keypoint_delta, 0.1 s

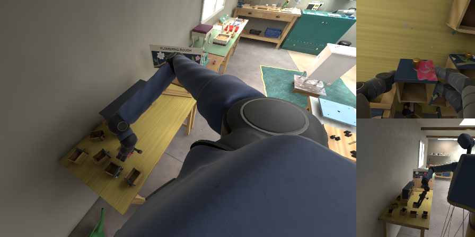R -333 765 306, -36 92 17, -44 -1 -90, 65, tips 0 -44 176, 15 43 178, -15 43 178. Base. Camera 865, 0 80 60, 100 0 0

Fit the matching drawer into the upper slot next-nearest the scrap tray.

R501489503493501486506501513t500514498i500489498m500487498 B500500500
